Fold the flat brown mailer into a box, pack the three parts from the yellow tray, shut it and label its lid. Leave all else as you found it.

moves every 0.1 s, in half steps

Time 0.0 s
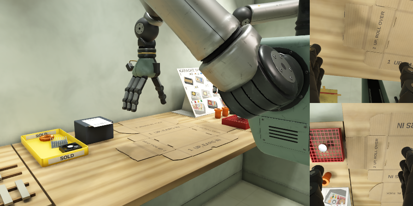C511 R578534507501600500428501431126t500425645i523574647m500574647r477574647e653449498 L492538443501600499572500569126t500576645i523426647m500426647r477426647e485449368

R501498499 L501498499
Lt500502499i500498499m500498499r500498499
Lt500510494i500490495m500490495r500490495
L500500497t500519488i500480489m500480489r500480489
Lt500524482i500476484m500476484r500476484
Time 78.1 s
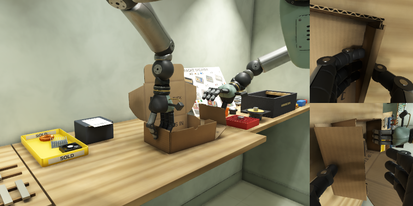C511 R560553498428545447464411473081t500450645i523549647m500548647r477548647e675479512 L503569454496600496426494433004t500517644i523498643m500496645r477493645e480459399

R489500488491498511500
R485498484490498512500
R485498484492500510500
Rt500499500
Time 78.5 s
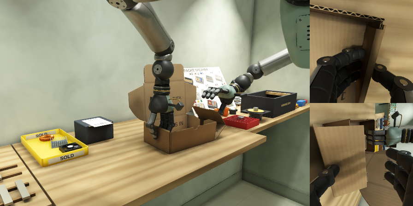C511 R558552497425537444471407478077t500453645i523549647m500548647r477548647e675482511 L503569454496600496426494433004t500517645i523498643m500496645r477493645e480459399

R493502490t500497500
hold
Rt500495501
Rt500494501
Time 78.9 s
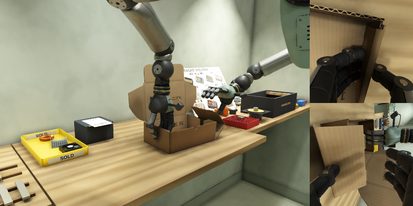C511 R558551497425536444471407478077t500454645i523549647m500548647r477548647e675482511 L503569454496600496426494433004t500517645i523498643m500496645r477493645e480459399

R493496490496498504500
R491486487492498510500t500493500
R485482484490500512500
R481482482490500512500t500495500
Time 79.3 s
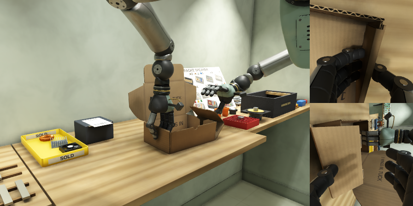C511 R556548496424530443476405482080t500450645i523549647m500548647r477548647e675483511 L503569454496600496426494433004t500517645i523498643m500496645r477493645e480459399

R478486479490500512500
R477494478488500514500
R477498478488500514500
R477502478490500512500
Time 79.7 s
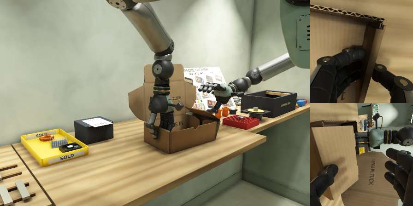C511 R551545492421518441486402489080t500451645i523549647m500548647r477548647e672488510 L503569454496600496426494433004t500517645i523498643m500496645r477493645e480459399

R485502484494500508500
hold
Rt500494499
hold
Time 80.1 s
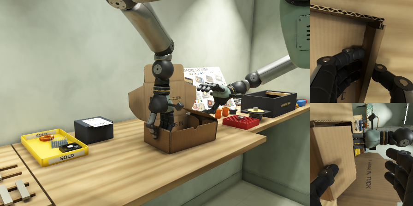C511 R549545491421513441490401491080t500451645i523549647m500548647r477548647e671490509 L503569454496600496426494433004t500517645i523498643m500496645r477493645e480459399

Rt500492499i500501500m500502500r500502500
R511500503502500496500t500488499i500505500m500505500r500505500
R526494514505500490500t500483498i500508500m500509500r500508500
R541498527509500483500t500481498i500508500m500508500r500508500
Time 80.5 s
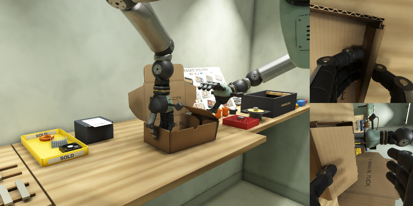C511 R552544493421516441487401490089t500446645i523553647m500553647r477553647e673488510 L503569454496600496426494433004t500517645i523498643m500496645r477493645e480459399

R549510533512500481500t500483498e522456507
R552526536515500481500t500487498
R549538536514500482500
R538550527514500482500t500504501
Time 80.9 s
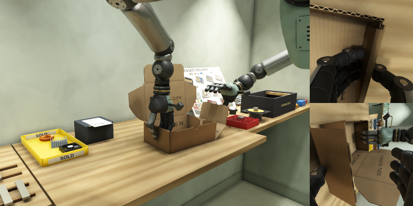C511 R563549500424532443474405480109t500430643i523557647m500557647r477558647e678480510 L503569454496600496426494433004t500517645i523498643m500496645r477493645e480459399

R523556517512500484500t500509502
R503556500509500486500t500509502
R485550487508500490500
R473534476
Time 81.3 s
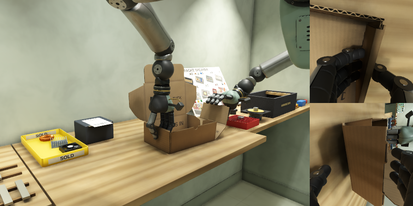C511 R564561502428543446465410474102t500438645i523558647m500557647r477558647e675482511 L503569454496600496426494433004t500517645i523498643m500496645r477493645e480459399

R467516473500500500500t500502500
R469500475496500504500
R473490479494500508500
R478480482492500512500 Li500511495r500513494
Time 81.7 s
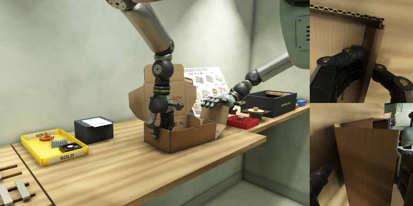C511 R559563497427541445467409475100t500440645i523558647m500557647r477558647e671486511 L503569454496600496426494433004t500517645i523498643m500496645r477493645e480459399

R482474484492500512500
R485470484490500512500
R482468486489500515500
R484470485489500515500
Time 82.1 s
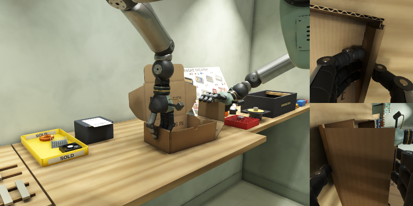C511 R554556494424529442477404483100t500440645i523558647m500557647r477558647e671489510 L503569454496600496426494433004t500517645i523498643m500496645r477493645e480459399

R484474485489500515500
R484480485489500515500
R485484487490500512500t500502501e489514497
R491490490494500508500
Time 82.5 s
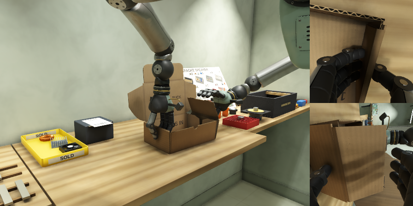C511 R551552491421517441486401490101t500438645i523558647m500557647r477558647e670492509 L503569454496600496426494433004t500517645i523498643m500496645r477493645e480459399

Rt500503501
hold
Rt500504501
Rt500504500r500499500
R499502499t500506500i500497500m500496500r500496500
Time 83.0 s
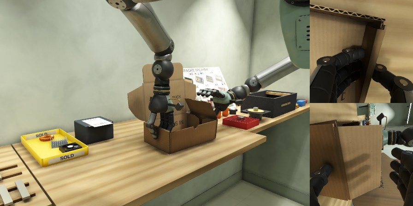C511 R550552491421515441488401491101t500439645i523558647m500557647r477558647e669492509 L503569454496600496426494433004t500517645i523498643m500496645r477493645e480459399

R499510499t500509500i500493500m500493500r500492500
R501514499t500511500i500490500m500490500r500490500
R501514499t500511500i500489500m500489500r500489500
R501514499t500509500i500489500m500489500r500489500
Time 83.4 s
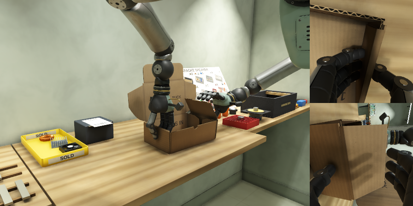C511 R551554492421515441488401491083t500447645i523548647m500548647r477548647e668493509 L503569454496600496426495433004t500517645i523498643m500496645r477493645e480459399

R501514499499500501500t500507500i500489500m500489500r500488500
R501514499t500507500i500489500m500488500r500488500
R500514497t500508500i500488500m500488500r500488500
R501516499t500509500i500488500m500488500r500488500
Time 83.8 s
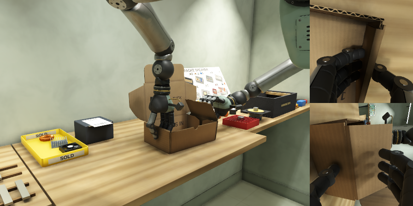C511 R551557492421514440489401491065t500453645i523537647m500536647r477536647e667495508 L503569454496600496426494433004t500517645i523498643m500496645r477493645e480459399

R501516499t500509500i500494500m500495500r500495500
R500516500t500510501i500495500m500495500r500495500
R500516500499500501500t500511501i500496500m500496500
R501514499t500503499i500497499m500497499
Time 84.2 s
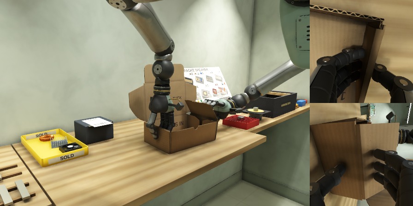C511 R551561492421514440489401492044t500466645i523528647m500528647r477528647e666498508 L503569454496600496426494433004t500517645i523498643m500496645r477493645e480459399

R501514499t500515496i500489497m500490497r500489497
R495508494503500497500t500520493i500486496m500486496r500485496
R488504490506500492500t500514496i500490498m500490498r500489497
R488506490510500488500t500496503i500505502m500505502r500505502
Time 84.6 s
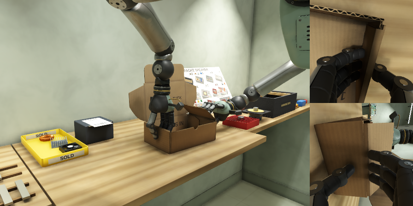C511 R550563492421516441487401490018t500482641i523518644m500518644r477518645e665498508 L503569454496600496426494433004t500517645i523498643m500496645r477493645e480459399

R493516493512502484500t500491504i500509502m500509502r500509502
R495518491508502488500i500509502m500509502r500509502
R495510491503500494500i500505501m500505501r500505501 L503502500501500499500
Ri500502501m500502501
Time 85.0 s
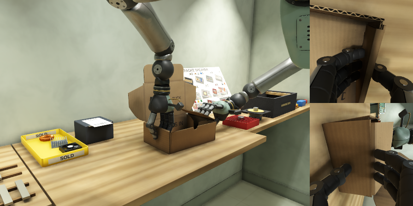C511 R550565492422524442481403486037t500474644i523529647m500529647r477529647e664496509 L503569454496600496426494433004t500517645i523498643m500496645r477493645e480459399

R493504490i500500501m500500501r500500501
R499498499500500500500i500498501m500499501 L500500497500500500500
R500498497i500497500m500498500r500498500
Rm500497500r500497500
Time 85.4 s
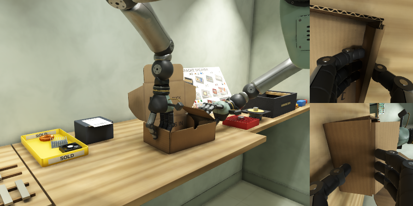C511 R551565492422523442481403486038t500473645i523529648m500529647r477529648e665496509 L503569454496600496426494433004t500517645i523498643m500496645r477493645e480459399

Ri500496500m500496500r500496500
Ri500495500m500496500
Ri500495499m500496499r500496499
R496502493503500497500i500495499m500495499r500496499 L500500500
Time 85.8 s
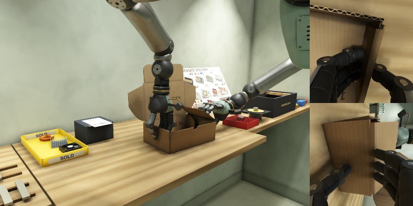C511 R551565492422523442482403486037t500473645i523528648m500528647r477528648e665496509 L503569454496600496426494433004t500517645i523498643m500496645r477493645e480459399

R492504488503500494500r500495498 L503500503
R494514487505500493500i500495499 L504500504503500500500
R494526487505500493500i500495499m500495499
R494534487503500492500i500494499r500495499
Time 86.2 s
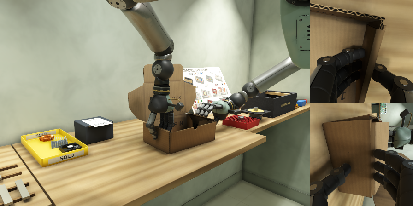C511 R550566492422525442480403484038t500473645i523530647m500529647r477529647e664495509 L503569454496600497426494433004t500517645i523498643m500496644r477494645e480459399

R492538485505500490500i500491498
R491536484506500489500i500488498m500489499r500490499
R492530485506502486500i500485498m500486499r500488499
R492524485508502485500i500484498m500483498r500486499
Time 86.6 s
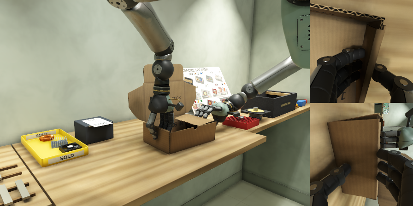C511 R549568491423528443478404482044t500473645i523533647m500535648r477532647e663496509 L503569454496600496426494433004t500517645i523498643m500496644r477494645e480459399

R492520485509500483500i500483497m500480497r500485498 L504500504501502499500
R492520485509500483500i500481497m500479496r500484497
R491522484508500485500i500481497m500478496r500484498
R492520485512500478500i500481497m500478495r500484497
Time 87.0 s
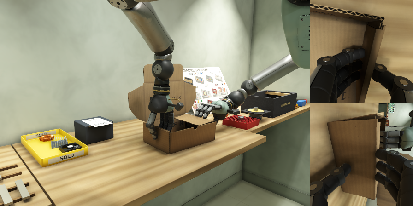C511 R549567491424533444474406479041t500473645i523530646m500532648r477529646e663493510 L503569454496600496426494433004t500517645i523498643m500496644r477494645e480459399

R492510485521502464500i500481497m500478495r500484498
R494508487533502451500i500481497m500478495r500485498
R496512487539500442500m500481495
R499520490543500437500e428442525
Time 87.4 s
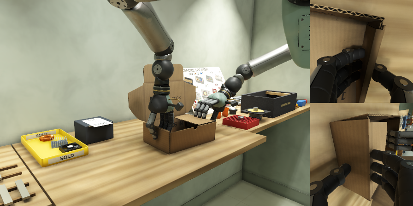C511 R548563491436561453452421463032t500473645i523523646m500522646r477522646e661482515 L503569454496600497426495433004t500517645i523498643m500496644r477494645e480459399

R501534489545502434500r500491499e397448521
R501546489548502431500i500489499m500488497r500493500e365454512
R501556489551502429500i500491500m500489498r500495501e329464496
R497504503494500505500i500493502m500492500r500497503e517510498 L496502501
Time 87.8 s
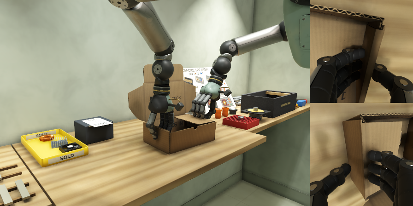C511 R547560490467591476428459445027t500473645i523518642m500518642r477517643e639469518 L503569454496600497426495433004t500517645i523498643m500496645r477494645e480459399

Ri500496504m500495502r500500504e572532499
Ri500503504m500501503r500506504 Li500510496m500513494r500514493
Ri500502502m500502502r500505502
Ri500503501m500503501r500507500 L503502497500500500500
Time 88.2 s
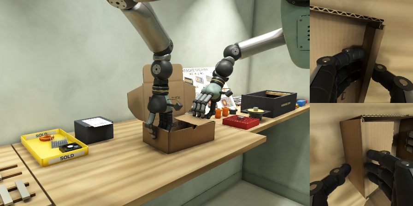C511 R547560491455582465435443450026t500473645i523518647m500516645r477519647e649472518 L502569454496600497426495433004t500516645i523497643m500495645r477493645e479459398

Ri500504501m500504502
Ri500505500m500506501r500504499
Ri500505500m500505501
Ri500504500m500505501
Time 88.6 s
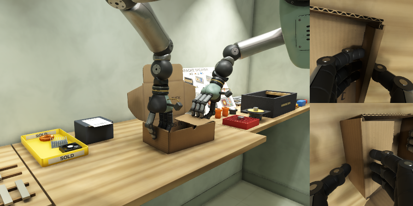C511 R547561491455583466434444450031t500473645i523523647m500522646r477525647e649472518 L502569454496600496425494434004t500516645i523497643m500495645r477493645e480459399

Ri500503500m500504501
Ri500502500m500503501
Ri500502500
hold
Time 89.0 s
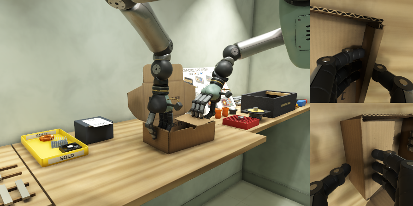C511 R547561491456583467434445450035t500473645i523526647m500526647r477525646e649472518 L502569454496600496425494434004t500516645i523497643m500495645r477493645e480459399

Rm500501500
L501502499
Ri500499500
hold
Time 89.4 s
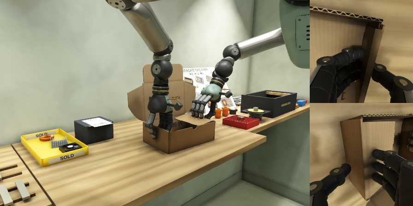C511 R547561491456583467434445450036t500473645i523527647m500527647r477525646e649472518 L502569454496600496425494434004t500516645i523497643m500495645r477493645e480459399

R501502499500500503500
R507506499488502516500m500499499
R511512501473502536500
R511510501467502544500
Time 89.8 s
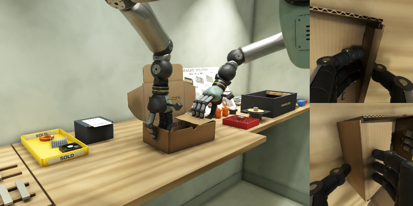C511 R548562491446574460441432456035t500473645i523526647m500526647r477525646e656477516 L502569454496600496425495434004t500516645i523497643m500495645r477493645e480459399

R503502497468502542500i500499500
R495492494 L501502499
R490488492503500500500
R488490490516500482500
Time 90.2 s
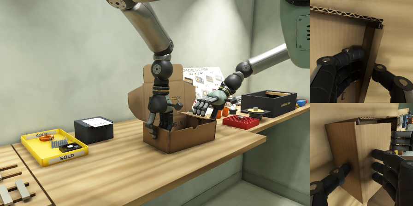C511 R547561490434559452453419465036t500472645i523526647m500526646r477525646e662482514 L502569454496600496425494434004t500516645i523497643m500495645r477493645e480459399

R488500490520500474500
R491508490520500471500e444472513
R493514493521500473500
R495516494518500478500
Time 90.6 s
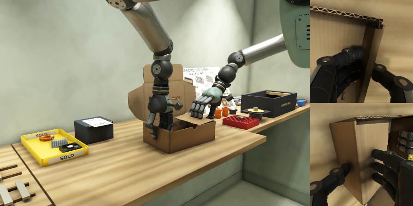C511 R546563489447576462439435455036t500472645i523526647m500526646r477525646e652477517 L502569454496600496425495434004t500516645i523497643m500495645r477493645e480459399

R496520496512500484500
R499518499508500490500
R499514499506500495500
R501510499i500499499
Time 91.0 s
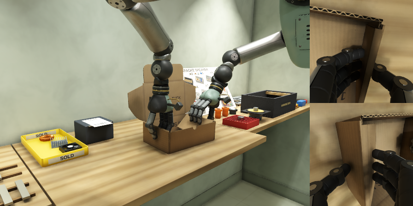C511 R545566488454582467434443451036t500472645i523526647m500526646r477526646e647476517 L502569454496600496425495434004t500516645i523497643m500495645r477493645e480459399

R501504499
Rm500499500
Rm500499501
R501500499501500499500i500499500r500500501
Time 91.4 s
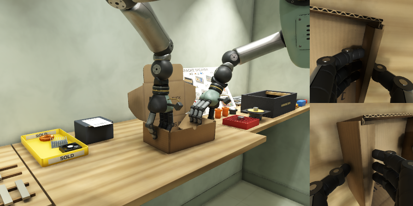C511 R545567488454583468433444450036t500472645i523526646m500526646r477526646e646476517 L502569454496600496425495434004t500516645i523497643m500495645r477493645e480459399

R501504499508500490500
R503506500514500479500
R504508502524500464500i500499501r500499500
R504508502535500455500
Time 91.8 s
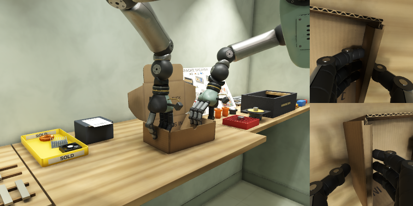C511 R546568489467592476426460446036t500472645i523526646m500526647r477526647e637473517 L502569454496600496425494434004t500516645i523497643m500495645r477493645e480459399

R500510497539500448500e348464470
R495514494539500448500m500498499r500499499e335472450
R493520493527500464500e378490452
R496528496513500485500r500499499
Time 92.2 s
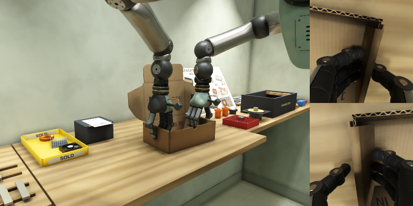C511 R545572489500600501420500440035t500472645i523526647m500525647r477526647e608468509 L502569454496600496425495434003t500516645i523497643m500495645r477493645e480459399

R503522500
R506510500
Ri500498499r500499500
hold
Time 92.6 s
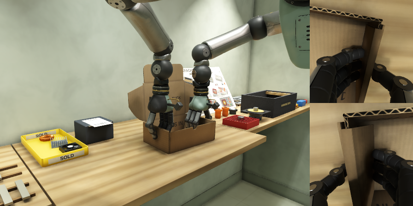C511 R545574489501600502420502440036t500472645i523526647m500526646r477526646e606469508 L502569454496600496425495434004t500516645i523497643m500495645r477493645e480459399

Rm500499500r500500501 Lt500472486i500510496m500512495r500512495
Rt500504500i500499500m500500501r500501500 Lt500488495i500504498m500505498r500505498
Ri500500501m500501500 Lt500501500i500500501m500501500r500500501
Rt500504500i500500501 Li500499500m500499500r500499500
Rt500504500i500499500m500499500
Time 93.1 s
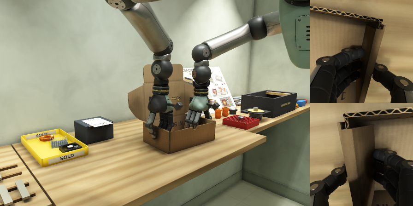C511 R545575489501600502420502440034t500476645i523527647m500527647r477527646e606469508 L502569454496600496425495434007t500519645i523496644m500494645r477492646e480459399

Rt500504500i500499499m500499500 Lt500500499i500499500m500499500r500499500
Rt500504500m500499500r500501500 Lt500501500i500498500m500498500r500498500
Rt500504500i500499500 Lt500506500i500491501m500491500r500492500
Rt500504500i500499500 Lt500511500i500482502m500483501r500484500
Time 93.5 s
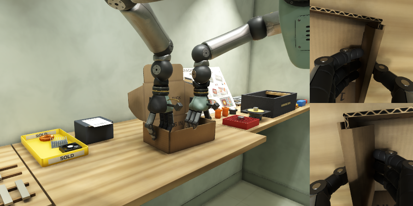C511 R545575489501600502420502440030t500480645i523528647m500527647r477528646e606469508 L502570454496600496425495434011t500520645i523493644m500491645r477489646e480459399

Rt500504500i500500501 Lt500508500m500485501r500487500
Rt500504500i500501500 Lt500504500i500490502m500491501r500492501
Rt500502499i500498499m500498499r500499500 Lt500499500i500496501
Rt500514494i500490497m500491498r500492498
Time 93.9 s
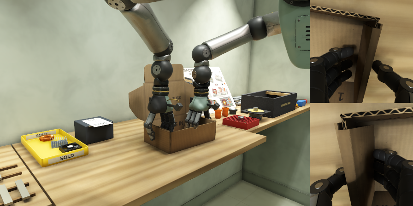C511 R546575489501600502420502440027t500482645i523528647m500527647r477528646e606469508 L502570454496600496425494434032t500527645i523478646m500477646r477477647e480459399

Rt500525487i500484496m500484496r500485497 Lt500498500
Rt500529483i500482495m500482495r500483495
Rr500485496
R501500499t500526485i500484495m500483495r500486496 L500498497t500499500
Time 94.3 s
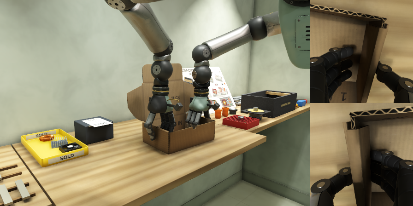C511 R546575489501600502420502440014t500489642i523521645m500521645r477521645e606469508 L502570454496600496425495434031t500525645i523478646m500477646r477476647e480459399

Rt500522488i500486496r500488497
Rt500518491i500488497m500488497r500489498 L500498497
Rm500487496r500489497 L499498496
Rt500519489i500487496r500488496
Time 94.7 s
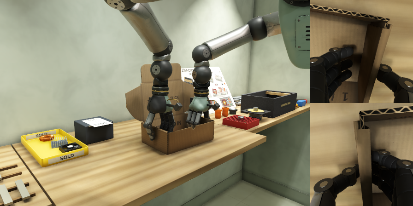C511 R546575489501600502420502440004t500495641i523516645m500516645r477517645e606469508 L502570454496600496425495434030t500525645i523478646m500477646r477476647e479459398

R501500499t500520488i500486495m500486495
hold
R501500499 L500500500
hold
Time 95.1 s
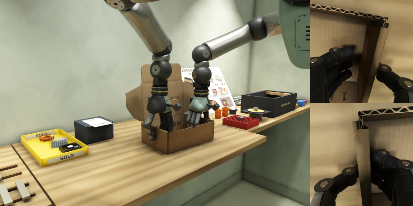C511 R545576489501600502420502440003t500495641i523516645m500516645r477516645e606469508 L501570454496600496425494434030t500525645i523478646m500477646r477476647e479459398

L501498499
hold
hold
Rt500520488m500486495r500487495
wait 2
L501500499
R503498500 L500502500
L500504500
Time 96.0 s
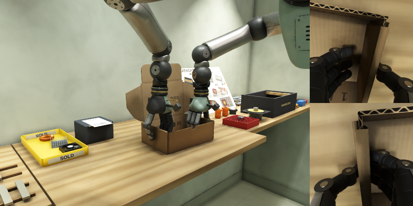C511 R545576489501600502420502440003t500495641i523516645m500516645r477516645e606469508 L501570454496600496426494434030t500525645i523478646m500477646r477476647e479459398

hold
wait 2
Rt500520489i500486495
hold
R503500500
